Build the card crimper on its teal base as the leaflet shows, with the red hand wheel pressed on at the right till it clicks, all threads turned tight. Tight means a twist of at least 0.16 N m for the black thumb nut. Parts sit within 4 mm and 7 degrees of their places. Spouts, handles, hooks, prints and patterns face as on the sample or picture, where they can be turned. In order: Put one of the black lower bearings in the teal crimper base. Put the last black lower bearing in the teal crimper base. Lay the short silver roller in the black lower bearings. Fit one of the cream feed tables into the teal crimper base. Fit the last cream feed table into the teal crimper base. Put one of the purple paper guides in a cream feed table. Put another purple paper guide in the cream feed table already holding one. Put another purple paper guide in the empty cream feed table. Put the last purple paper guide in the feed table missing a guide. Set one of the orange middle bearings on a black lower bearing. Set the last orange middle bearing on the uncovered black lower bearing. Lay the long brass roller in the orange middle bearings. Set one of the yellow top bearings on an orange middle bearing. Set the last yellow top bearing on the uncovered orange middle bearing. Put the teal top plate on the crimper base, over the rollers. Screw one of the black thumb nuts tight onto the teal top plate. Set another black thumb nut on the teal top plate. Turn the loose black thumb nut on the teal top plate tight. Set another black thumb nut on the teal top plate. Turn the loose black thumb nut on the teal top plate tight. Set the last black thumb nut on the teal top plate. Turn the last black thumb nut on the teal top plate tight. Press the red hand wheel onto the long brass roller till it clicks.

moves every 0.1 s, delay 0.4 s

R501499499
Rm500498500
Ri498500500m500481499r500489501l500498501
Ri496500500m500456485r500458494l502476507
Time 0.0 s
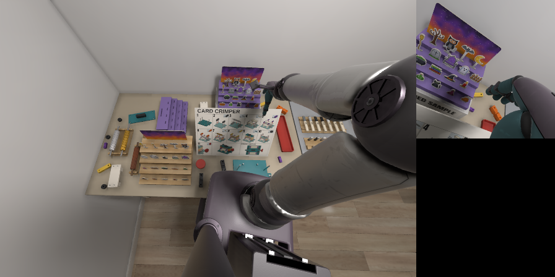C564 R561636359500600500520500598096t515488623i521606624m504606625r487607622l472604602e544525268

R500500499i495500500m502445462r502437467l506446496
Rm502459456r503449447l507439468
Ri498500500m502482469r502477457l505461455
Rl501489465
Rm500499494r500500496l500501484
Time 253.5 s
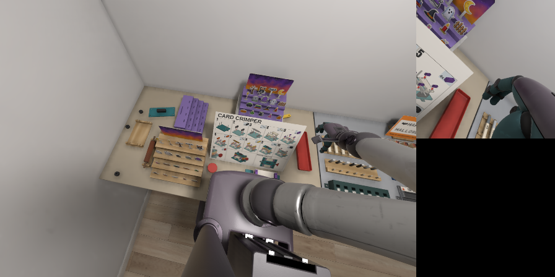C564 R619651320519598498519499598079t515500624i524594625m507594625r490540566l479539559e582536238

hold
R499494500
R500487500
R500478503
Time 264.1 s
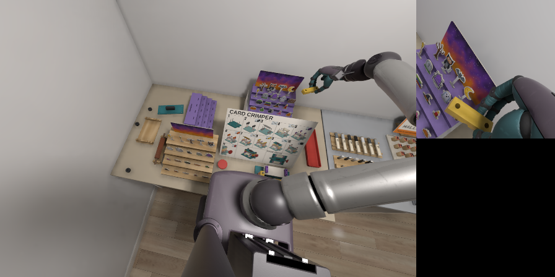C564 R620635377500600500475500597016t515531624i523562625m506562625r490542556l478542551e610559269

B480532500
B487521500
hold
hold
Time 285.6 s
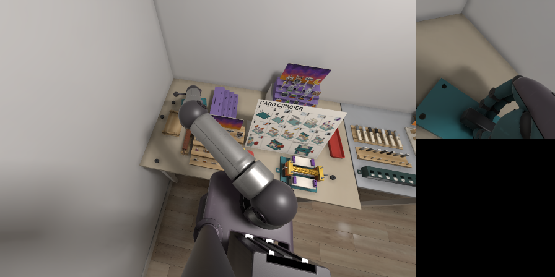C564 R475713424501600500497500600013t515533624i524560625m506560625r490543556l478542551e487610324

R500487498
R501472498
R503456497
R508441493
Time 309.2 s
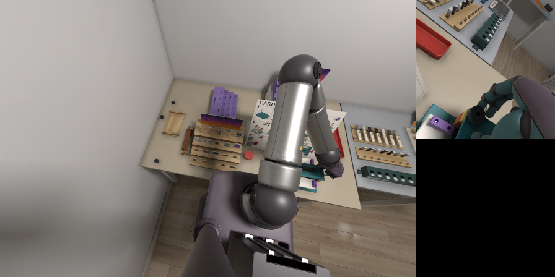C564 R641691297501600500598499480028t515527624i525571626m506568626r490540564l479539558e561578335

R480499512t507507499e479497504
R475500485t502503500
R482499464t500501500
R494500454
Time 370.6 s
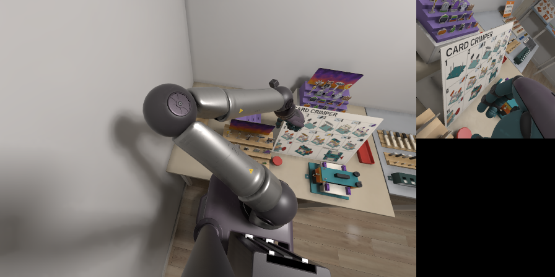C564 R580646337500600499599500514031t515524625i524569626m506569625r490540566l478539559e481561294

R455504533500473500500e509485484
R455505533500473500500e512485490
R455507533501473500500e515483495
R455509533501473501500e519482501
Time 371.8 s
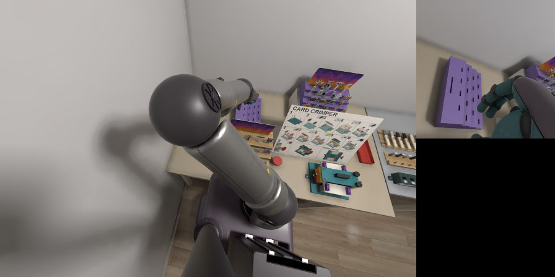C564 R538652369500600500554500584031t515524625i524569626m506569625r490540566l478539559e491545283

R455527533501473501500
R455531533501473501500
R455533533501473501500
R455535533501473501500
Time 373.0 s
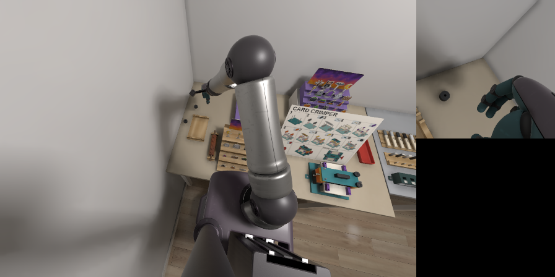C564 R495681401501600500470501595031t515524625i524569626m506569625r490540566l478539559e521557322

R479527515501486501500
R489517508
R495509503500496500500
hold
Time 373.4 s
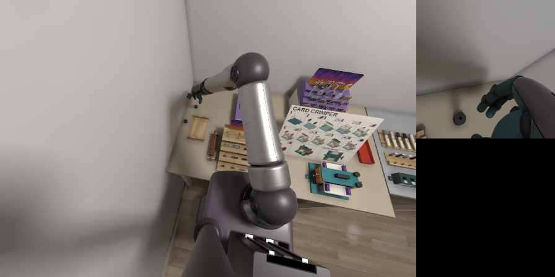C564 R482695411501600500446501584031t515524625i524569626m506569625r490540566l478539559e527575335

hold
hold
hold
hold
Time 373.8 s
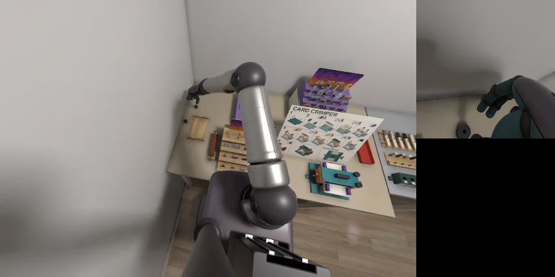C564 R478700414500600500438500579031t515524625i524569626m506569625r490540566l478539559e529586339

hold
R501498499
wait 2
R502502499t500498500i499503500m500503500
R502508499
R503519499i500502500m500502500
R503528499
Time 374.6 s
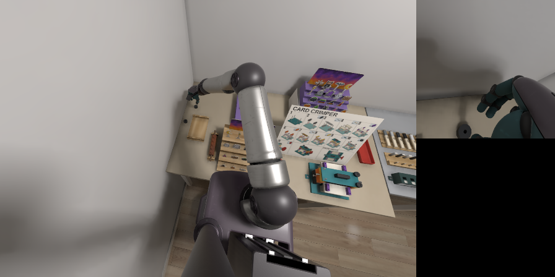C564 R478700414500600500438500578031t515524625i524569626m506569625r490540566l478539559e529587339

R502532499
R502531499
R501525499
R501518499
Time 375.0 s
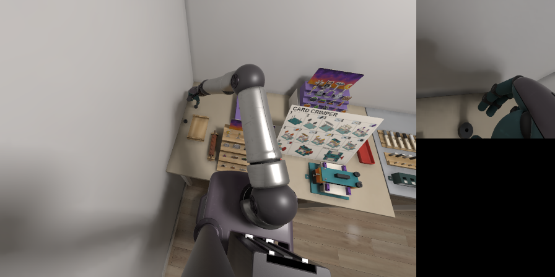C564 R478703414500600500438500578035t515522625i524572626m506572625r490540566l478539559e530588340

R501510499
hold
hold
hold
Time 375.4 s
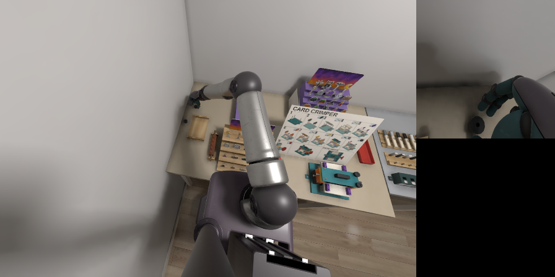C564 R479713414500600500438500578035t515522625i524572626m506572625r490540566l478539559e530596342

hold
Rt500506500i500494500m500495500
hold
Rt500506500i500494500m500495500
Rt500505500i500493500m500495500
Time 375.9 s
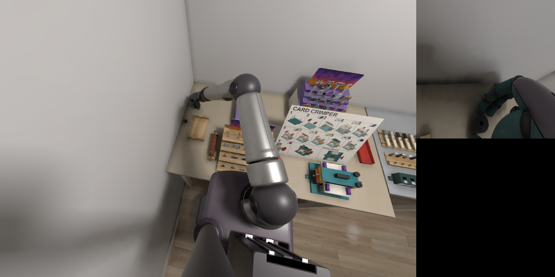C564 R479715414500600500438500578035t515522625i524572626m506572625r490540566l478539559e530599342

Rt500504500i500494500m500495500
Rt500499500i500498500m500495500
Rm500494500
Ri499500499m500494500
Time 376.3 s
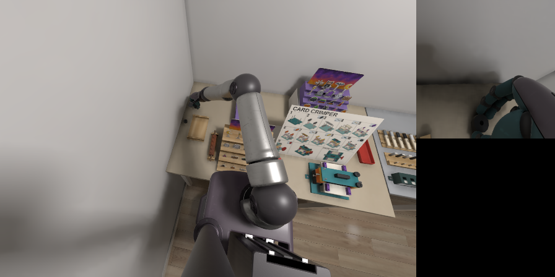C564 R479715414500600500438500578023t515528625i524565626m506567625r490540566l478539559e530599342

Rt500504499i499496499m500499499
Rt500510498i499494499m500499499r500500499l501500499
Rt501513497i499493499m500498498r500500497l501500497
Rt501510498i499495499
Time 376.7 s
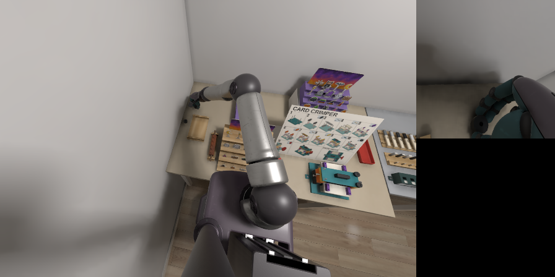C564 R479715414500600500438500578020t515527625i524563626m506561626r490540566l478539559e530599342

Rr500500497
Rr500500497l500500498
Rl500500498
Rr500500497l500500498
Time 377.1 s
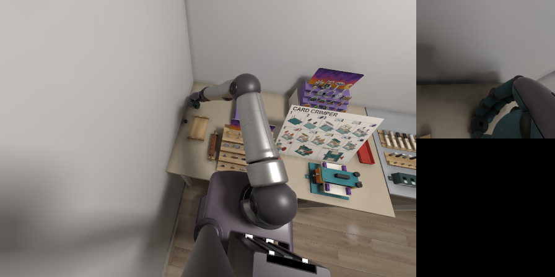C564 R479715414500600500438500578018t514528624i524562626m506561625r491540564l479539557e530599342

hold
Rr499501498l500501498
hold
R501496499
R500490499r500501499l500501499
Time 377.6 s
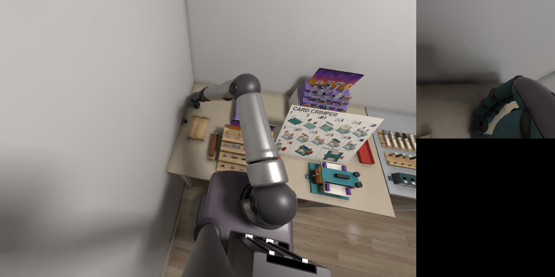C564 R479715414500600500438500578018t514528625i524562626m506561625r491540560l479539554e530599342

R500477499
R500461499
R502445498
R505434496500501500500
R510428492500502500500
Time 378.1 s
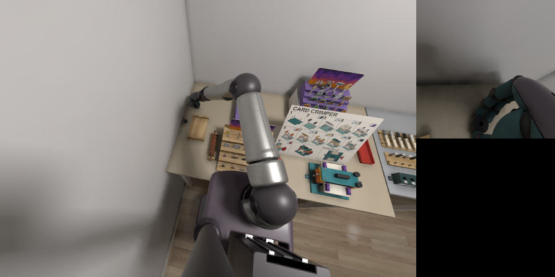C564 R479714414500600500438500578018t514528625i524562626m506561625r490541558l478541552e530598342

R517427486500504500500
R526432479500507500500
R536439472500510500500t502509498i499494498r500501499
R545449466499512500500t502510498i499493498
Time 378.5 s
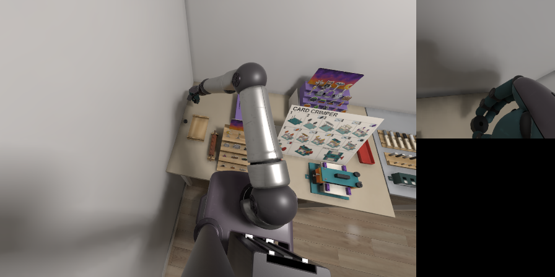C564 R479698414500600500438500579018t514528625i524562626m506561625r490541558l478541552e530587340

R551459461499514500500t502511497i499493497l500501499
R556469457499515500500r500501499
R559476455500516500500
R560480453500516500500i499492498m500496499
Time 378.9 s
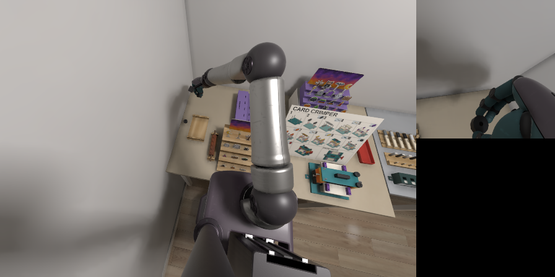C564 R487677408500600501444499583018t514528625i524562626m506560625r490542557l478541552e533567331

R560481453500516500500
R560482453499517500500
R560483453499517500500
R561485452499517500500
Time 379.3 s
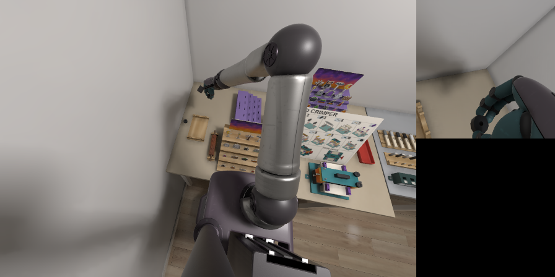C564 R506667394500600501460499592018t515529624i524562626m506561625r490543556l478542551e541548317

R561486452500517500500
R562488452500517500500t502510498i499493498m499497499
R562489452500516500500
R562491452499516500500
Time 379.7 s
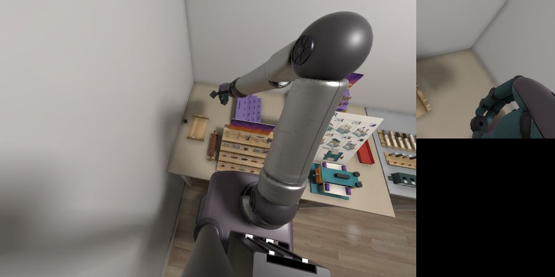C564 R521662382500600500475500597018t515529624i524562626m507560626r490543556l478542551e546540307

R562493452499517499500t502509498m500498499
R562496452499517499500t502508498i498494498
R561498452500517499500e522492462
R561500451500517500500l501499501e524495463
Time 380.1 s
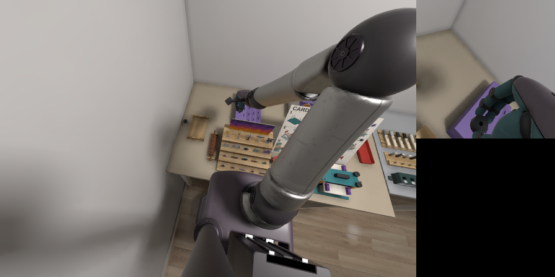C564 R540659367499600501493499600018t515528625i524562626m506560626r490543556l478542551e553533295

R562502451500517500500
R562504451500517500500
R561506452499517500500
R561508452499517500500
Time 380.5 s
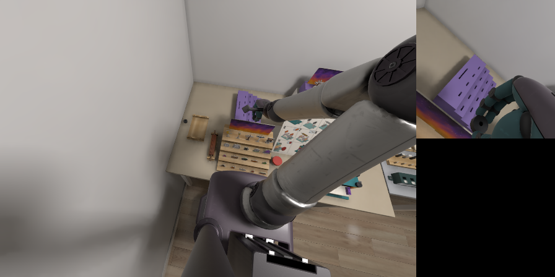C564 R559657353500600500511500599018t515528625i524562626m506560625r490543556l478542551e559530283

R561510452500517500500
R561512452500517500500
R560514453500517500500
R560515453500517500500
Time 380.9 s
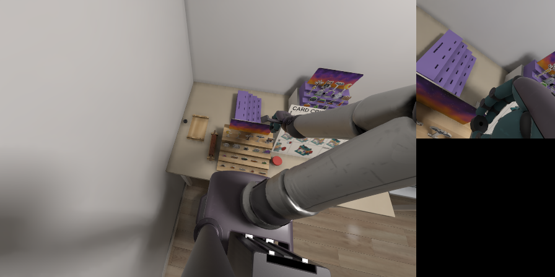C564 R577659339500600500529500596018t515528625i523562626m506560625r490543557l479541552e566529272

R560517453500517500500
R560517453500517499500
R559518453499517499500
R559518453499516499500
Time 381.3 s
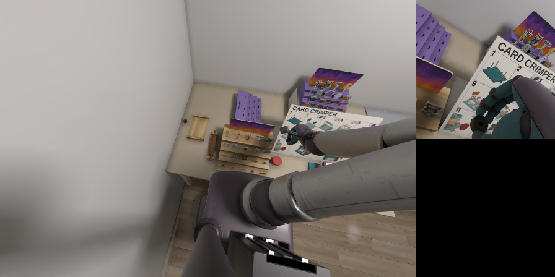C564 R596663324499600500545500589018t515528625i523562626m506560625r490543557l479541552e575531264

R559519453499516500500e528520470
R559519453500516500500
R559519453500517500500
R555522457500516500500
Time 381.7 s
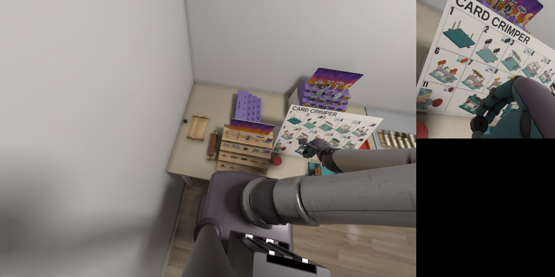C564 R614668310500600500560500580018t515528625i523562626m506560625r490543557l479541552e584535256

R547527463500514499500t500508498m500499499r500500501
R535530472500510499500
R521528483
R509522492499503500500r499500499
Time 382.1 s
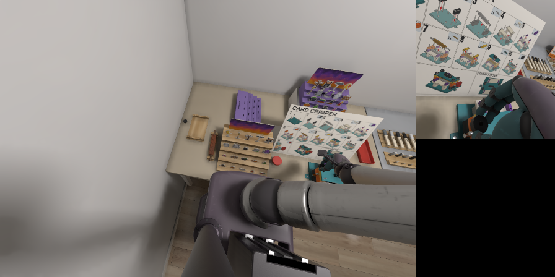C564 R632674296499600500573500568018t515528625i523562626m506560625r490543557l479541552e592541246

R502513497
hold
Rt502508498
hold
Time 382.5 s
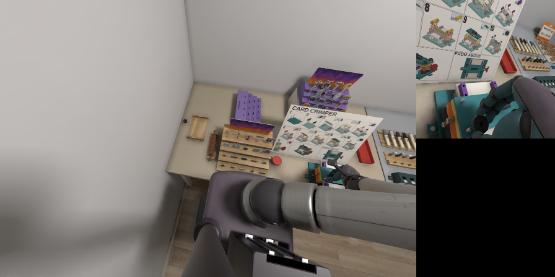C564 R643683288499600501580500560018t514528624i523562626m506561625r490543557l479541552e600549242

hold
hold
hold
R498500501
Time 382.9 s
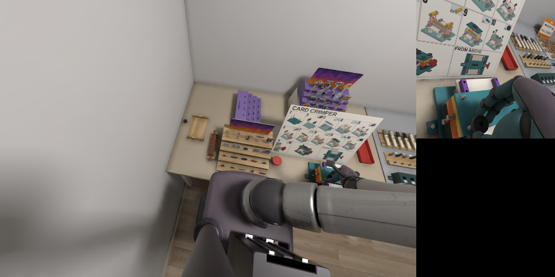C564 R644685287499600500581501559018t514528624i523562626m506561625r490543557l478541552e603552243

hold
hold
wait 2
R499500500
R499502500
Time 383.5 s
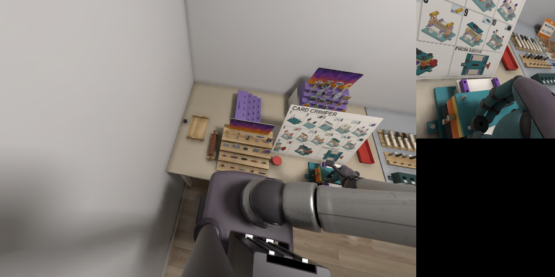C564 R643685288499600500580501559018t514528624i523562626m506561625r490543557l478541552e603552243

R499504500501500500500
R500506500
R500506500
R500506500
R499506500
R499505500
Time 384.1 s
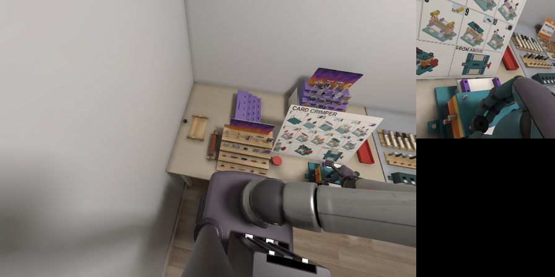C564 R643686288499600500580501559018t514528624i523562626m506561625r490543557l478541552e604552243

R499505500
R499505500
R499504500
R499503500
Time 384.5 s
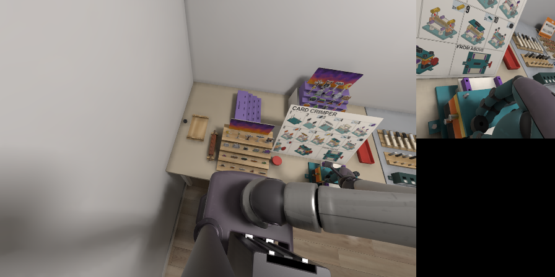C564 R643688288499600501580500559018t514528624i523562626m506561625r490543557l478541552e605554243

hold
hold
hold
R499500501500518500500
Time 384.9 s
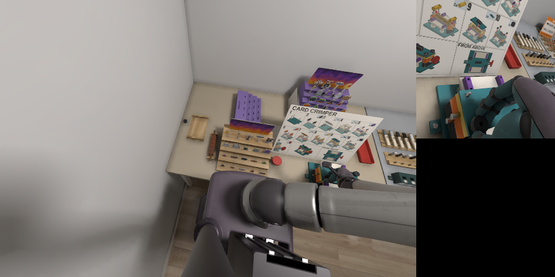C564 R643690288499600501580500559018t514528624i523562626m506561625r490543557l478541552e607555243

R499500501500537500500
R499500501499551500500e492487587
R499499500499556500500t504509498i499494498
R499499499498556500500t505510498m500498500
R499499500499546500500t502505499i500497499m500499500
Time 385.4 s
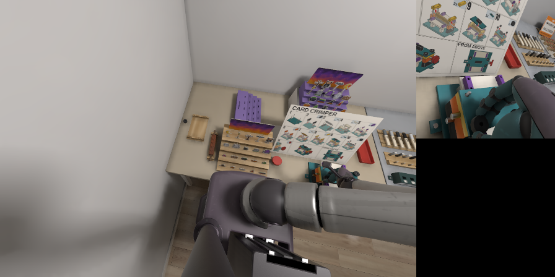C564 R643690288499600501582500557018t514528624i523562626m506560625r490543557l478541552e607555245

R499499501499530499500t499500500i500501500m500501500
Rt499497500i500502500m500503500
Rt501496500i500504500m500504500
hold
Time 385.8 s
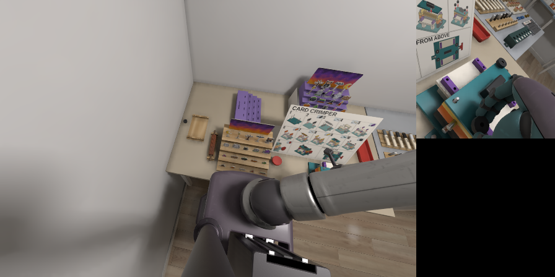C564 R643690288498600501600501506018t513528624i523561625m506560625r490543557l478541552e604552269

Rt501499500i500504500m500503500r500500501l500500501
Rt502502500m500502500r500500503l500499504
Ri500502500m500502500r500500504l500499503
R498500499t502502500r500498506
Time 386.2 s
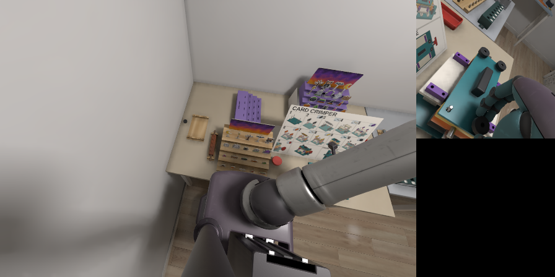C564 R643690288500600501598501481023t511525624i524563625m506563625r490543557l478541552e601552281

R497500499l500500502
R492500501
R484500502r500500502
R484500493r500500502l501500502
